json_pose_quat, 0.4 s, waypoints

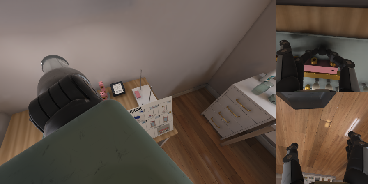R 92 -350 487, 0 -12 -99, 100 4 -1, 126, tips 0 -79 143, 23 77 145, 0 78 144, -23 78 145. L -3 792 794, -4 2 -100, 92 -38 -5, 19, tips 0 20 144, 23 -92 138, 0 -17 145, -23 -94 136. Base. Head 49 53. Camera 100 59 1602, 40 45 -80, 75 -66 0
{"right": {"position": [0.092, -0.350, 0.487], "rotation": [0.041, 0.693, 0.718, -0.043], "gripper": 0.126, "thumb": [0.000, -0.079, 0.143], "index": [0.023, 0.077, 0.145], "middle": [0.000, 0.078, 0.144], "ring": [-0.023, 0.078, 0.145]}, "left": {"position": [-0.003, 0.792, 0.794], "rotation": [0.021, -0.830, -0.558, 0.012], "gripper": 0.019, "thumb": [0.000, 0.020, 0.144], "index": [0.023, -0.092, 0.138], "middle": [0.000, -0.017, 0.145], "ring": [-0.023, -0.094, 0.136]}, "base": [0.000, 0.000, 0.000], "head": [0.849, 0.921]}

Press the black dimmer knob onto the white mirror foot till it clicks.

{"right": {"thumb": [0.000, -0.080, 0.143], "ring": [-0.023, 0.078, 0.144]}, "left": {"position": [-0.002, 0.793, 0.835], "rotation": [0.020, -0.830, -0.558, 0.012], "gripper": 0.004, "thumb": [0.000, -0.004, 0.132], "index": [0.023, -0.088, 0.140], "middle": [0.000, 0.018, 0.125], "ring": [-0.023, -0.084, 0.142]}, "head": [0.847, 0.921]}
